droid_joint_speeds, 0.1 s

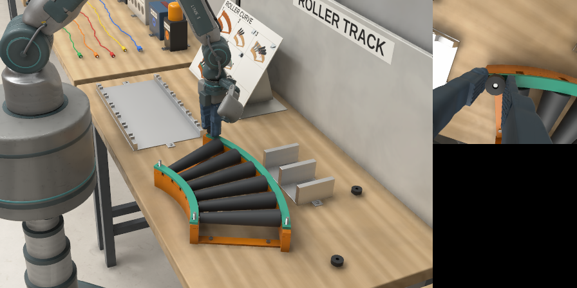R joints 33 40 114 1 25 153, 448 -267 936, 1 0 -100, -10 -99 0, 26. Torso joints 295. Base. Camera -552 -1433 1838, 56 64 -52, 77 -64 3

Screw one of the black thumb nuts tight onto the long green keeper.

[-0.01, 0.00, 0.00, -0.02, 0.00, 0.22, 0.55, 0.000, 0.000, 0.000, 0.00]
